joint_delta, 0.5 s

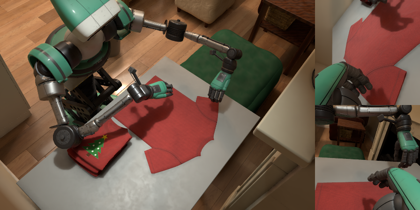R joints 75 31 -54 113 82 -66 17, 449 76 883, -27 33 -90, 52 84 15, 96, tips 15 -12 123, 21 106 124, 4 106 125, -13 107 122, -28 104 102. L joints 91 37 -52 51 98 -90 -85, 670 261 843, 16 -1 -99, 4 100 0, 31, tips 15 -24 124, 21 -70 125, 4 -70 125, -12 -70 122, -27 -73 109. Torso joints 127. Base. Camera 897 -595 1952, -31 47 -83, 79 61 5

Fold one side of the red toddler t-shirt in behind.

R622327344467434473445500 L500499500498500500499499t500500500i500500499m500500500r500500500l500500500 B500500500
